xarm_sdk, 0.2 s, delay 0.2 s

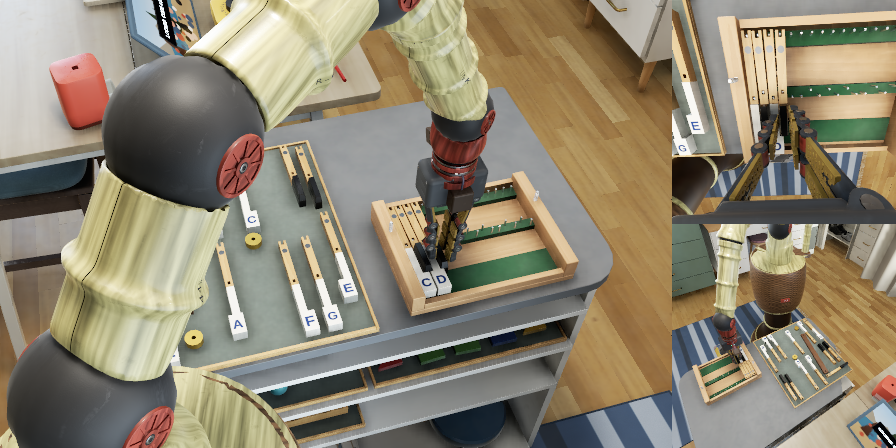R 539 -352 784, 0 0 -100, 29 -96 0, 15. Base. Camera -278 -196 1754, 66 1 -75, 2 -100 1
arm.set_servo_cartesian([539.1, -352.0, 784.0, -179.8, 0.0, 16.7])
arm.set_gripper_position(96)
base.move(0.0, 0.0, 0.0)

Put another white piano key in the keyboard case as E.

arm.set_servo_cartesian([546.6, -324.7, 822.6, -179.8, 0.0, 16.7])
arm.set_gripper_position(135)
